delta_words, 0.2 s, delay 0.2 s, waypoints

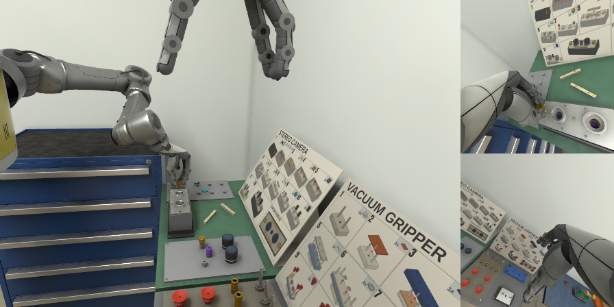R -10 11 341, 0 100 0, 98 0 19, 104, tips 9 -10 133, 25 112 135, 7 113 135, -11 113 131. L -156 408 885, 0 100 0, -63 -1 -78, 8, tips 16 -38 134, 27 -62 136, 6 -61 135, -12 -47 60. Base. Camera 509, 1 32 95, 100 -4 0

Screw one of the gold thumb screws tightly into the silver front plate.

R right 0 tipaway 0 L right 1 down 3 away 1 tipaway 0 close 8t500479492i496512495m500507497r500500500 B501500500
